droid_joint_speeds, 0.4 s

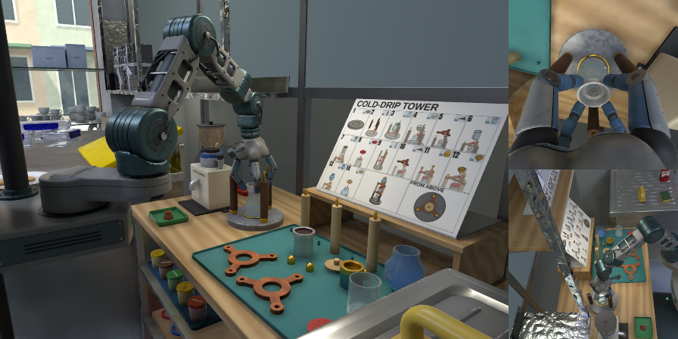R joints 36 -62 29 102 1 40 -41, 585 92 884, 13 5 -99, 39 92 10, 54, tips 0 -36 157, 37 0 157, 0 37 157, -35 0 156. Torso joints 584. Base. Camera 19 -871 1192, 49 84 -23, 86 -50 0

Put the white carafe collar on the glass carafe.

[-0.02, 0.03, -0.16, -0.04, 0.00, 0.21, -0.01, 0.56, 0.000, -0.024, 0.003, 0.019, 0.000, 0.003, 0.000, 0.012, 0.003, -0.017, 0.000, 0.003, 0.000, 0.000, 0.000, 0.000]
